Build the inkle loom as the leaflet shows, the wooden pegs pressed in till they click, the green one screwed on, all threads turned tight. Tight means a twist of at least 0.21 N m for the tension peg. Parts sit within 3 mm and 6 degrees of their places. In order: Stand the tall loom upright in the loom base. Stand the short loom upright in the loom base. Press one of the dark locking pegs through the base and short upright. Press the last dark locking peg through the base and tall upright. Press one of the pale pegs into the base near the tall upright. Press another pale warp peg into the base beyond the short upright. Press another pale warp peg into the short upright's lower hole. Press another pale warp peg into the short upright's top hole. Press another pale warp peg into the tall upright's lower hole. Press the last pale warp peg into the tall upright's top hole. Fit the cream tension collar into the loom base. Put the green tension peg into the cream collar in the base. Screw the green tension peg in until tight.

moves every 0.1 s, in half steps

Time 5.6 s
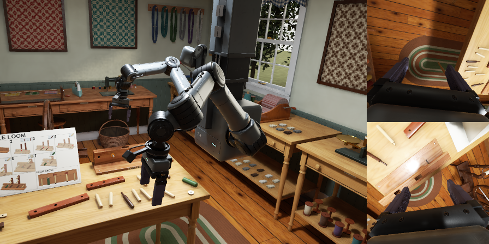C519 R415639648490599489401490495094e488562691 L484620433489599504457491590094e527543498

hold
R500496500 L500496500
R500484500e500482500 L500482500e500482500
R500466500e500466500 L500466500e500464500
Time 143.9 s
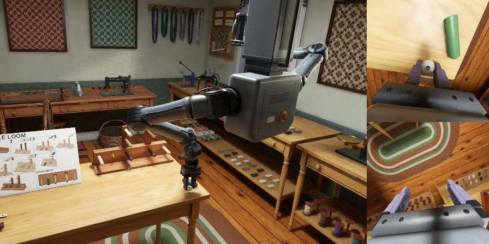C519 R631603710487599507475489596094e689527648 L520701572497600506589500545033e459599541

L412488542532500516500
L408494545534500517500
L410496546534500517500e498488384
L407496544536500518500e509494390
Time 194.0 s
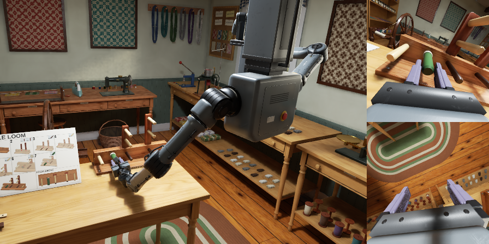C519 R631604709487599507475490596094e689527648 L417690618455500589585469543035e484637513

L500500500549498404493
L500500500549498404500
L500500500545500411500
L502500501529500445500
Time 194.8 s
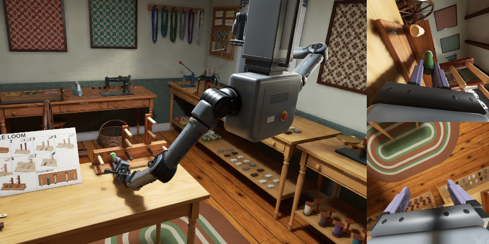C519 R631604709487599507475490596094e689527648 L417691618455500589539410520026e489641511

L500500500496500507500
L500500500478500543493
L500500500460500579504
L500500500452500594500
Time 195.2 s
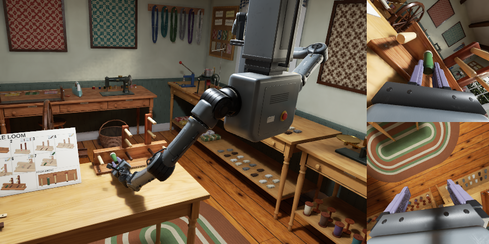C519 R631604709487599507475490596094e689527648 L417691618455500589570438536026e487640512

L500498500450500598500
L500498500451502596500
L500498500451502596500
L500498500450502598500
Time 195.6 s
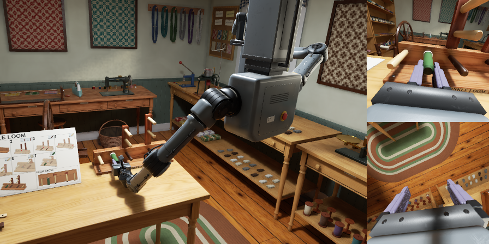C519 R631604709487599507475490596094e689527648 L417691618454500589588517545026e483636514

L500498500450502598510
L500498500451502596505
L500502500455502589500
L500502500473500556500
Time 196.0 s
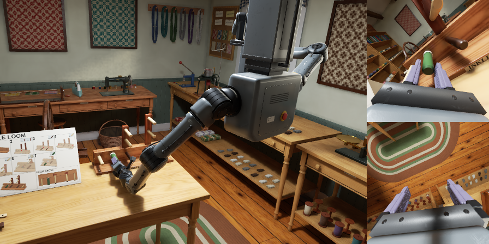C519 R631604709487599507475490596094e689527648 L417690618455500589553580527036e479633516

L502500501495500513500
L502500501519500462504
L500500500540500421500
L501502498548500406500
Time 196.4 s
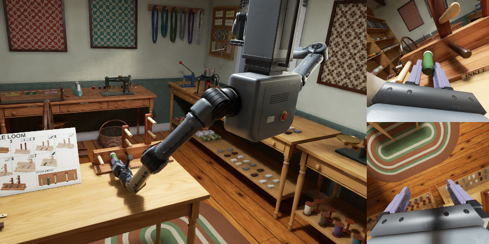C519 R631604709487599507475490596094e689527648 L417690618455500589577550539031e480634516

L503502499550500402500
L500500500550500402500
L498498499549500404500
L500500500549500404500
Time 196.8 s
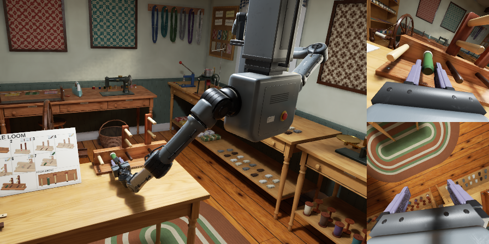C519 R631604709487599507475490596094e689527648 L417690618455500589585469543035e484637513

L500500500549500401493
L500500500549500401500
L500500500545500411500
L502500501529500445500
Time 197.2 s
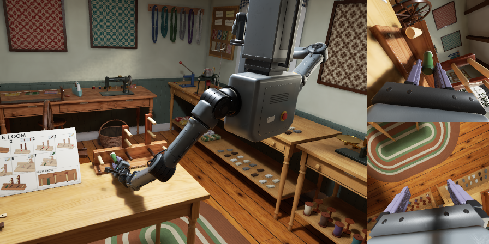C519 R631604709487599507475490596094e689527648 L417691618455500589542412521028e489641511

hold
L498500499501500498493
L500500500500500500500
hold
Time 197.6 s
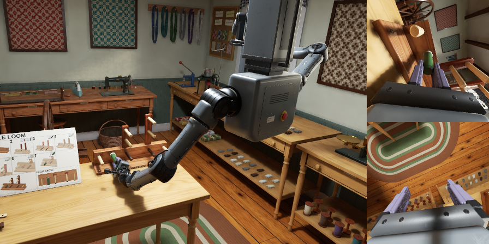C519 R631604709487599507475490596094e689527648 L417690618455500589539410520027e489641511

L500500500496500507500
L500500500479500541493
L500500500460500579504
L500500500452500594500
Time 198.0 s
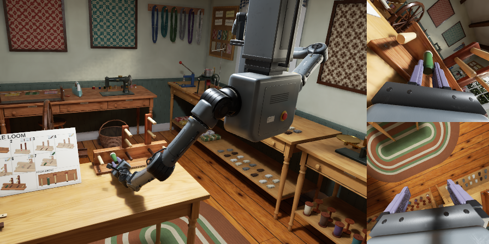C519 R631604709487599507475490596094e689527648 L417690618455500589570438536026e487640511

L500500500450500598500
L500500500450500598500
L500500500451502596500
L500500500451502596500
